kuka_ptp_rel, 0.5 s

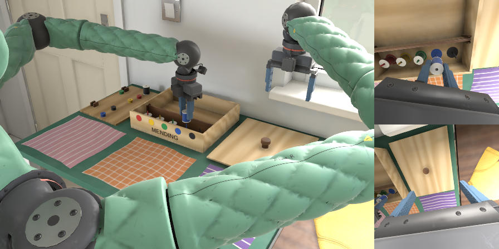R joints 107 49 -93 92 -79 99 -136, 828 -320 233, 0 0 -100, 0 -100 0, 110. L joints 102 28 -99 100 99 -84 51, 764 -8 98, 0 0 -100, -34 -94 0, 29. Torso joints 490. Base. Camera -141 -595 671, 73 47 -50, 54 -84 0

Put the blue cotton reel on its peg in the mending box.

L: PTP_REL {A1 -0.92, A2 0.07, A3 -0.34, A4 0.24, A5 -0.95, A6 0.65, A7 0.21}
L: GRIP(23.4)
